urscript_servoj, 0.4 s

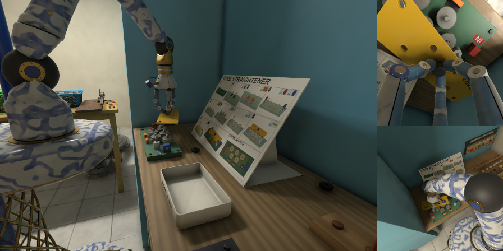R joints -21 21 0 115 1 43 -73, 440 153 121, 1 1 -100, -8 100 1, 15, tips 0 -16 146, 12 7 146, -14 9 147. Torso joints 536. Base. Camera 285 -586 280, 31 90 -29, 95 -32 1
servoj([-0.3743, 0.3629, 0.0037, 2.0062, 0.0088, 0.7557, -1.2744])
rq_move(228)
set_thumb([0.000, -0.016, 0.146])
set_index([0.012, 0.007, 0.146])
set_middle([-0.014, 0.009, 0.147])
set_torso([0.536])
set_base([0.000, 0.000, 0.0000])

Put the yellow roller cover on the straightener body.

servoj([-0.2510, 0.2300, 0.0461, 2.2416, -0.0137, 0.6619, -1.6278])
rq_move(255)
set_thumb([0.000, 0.000, 0.138])
set_index([-0.007, -0.003, 0.134])
set_middle([0.008, -0.004, 0.133])
set_base([0.000, 0.000, 0.0001])
